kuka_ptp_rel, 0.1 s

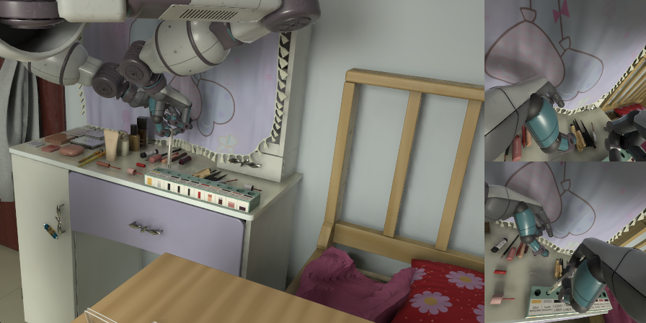R joints 115 32 -118 122 41 -83 121, 628 -45 144, 3 1 -100, 95 -31 3, 0, tips 24 43 132, 27 70 135, 9 55 78. L joints 94 47 -99 102 41 -14 98, 737 16 139, -6 -76 -64, -100 7 1, 44, tips 21 -14 150, 21 -102 152, 9 -55 93. Torso joints 484. Base. Camera -440 -879 551, 82 46 -33, 51 -86 8

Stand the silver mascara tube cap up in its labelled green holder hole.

R: PTP_REL {A1 -0.07, A2 -0.10, A3 0.01, A4 -0.10, A5 0.01, A6 -0.02, A7 -0.01}
R: GRIP(0.5)
R: SET_thumb({thumb_x 0.0, thumb_y -1.0, thumb_z 0.9})
R: SET_index({index_x 0.1, index_y 1.3, index_z 1.1})
L: PTP_REL {A1 0.05, A2 0.04, A3 -0.11, A4 -0.06, A5 0.10, A6 0.16, A7 -0.05}
L: GRIP(43.8)
